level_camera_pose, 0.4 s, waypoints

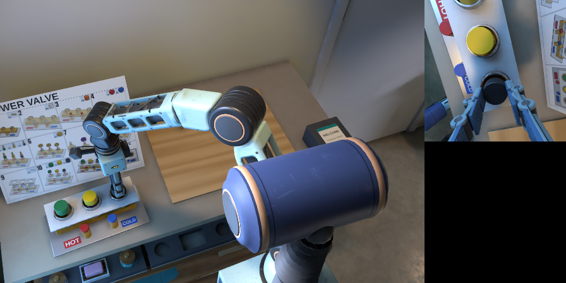R -217 1075 665, 0 100 0, -42 0 91, 35. Base. Camera 1193, 4 79 61, 100 -5 0
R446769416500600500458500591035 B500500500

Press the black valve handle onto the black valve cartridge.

R446769416500600500458500591048
